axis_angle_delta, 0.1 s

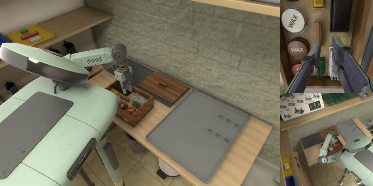R 516 -12 137, 0 0 -100, 96 -28 0, 21. Base. Camera -162 -470 864, 64 35 -69, 41 -91 -8

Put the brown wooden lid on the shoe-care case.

position: 4.3 -2.8 0.8; rotation: 0.76 -0.29 -0.58 0.9; gripper: 3.2
